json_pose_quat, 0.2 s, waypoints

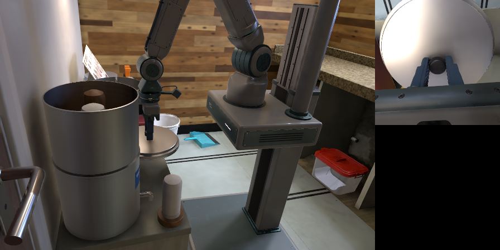R 437 99 833, 0 1 -100, -6 100 1, 27. Camera 518 877 1252, -24 -87 -44, -97 23 7
{"arm": {"position": [0.437, 0.099, 0.833], "rotation": [0.002, -0.032, 0.999, 0.003], "gripper": 0.027}}

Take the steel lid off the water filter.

{"arm": {"position": [0.445, 0.105, 0.739], "rotation": [0.005, -0.034, 0.999, 0.001], "gripper": 0.000}}
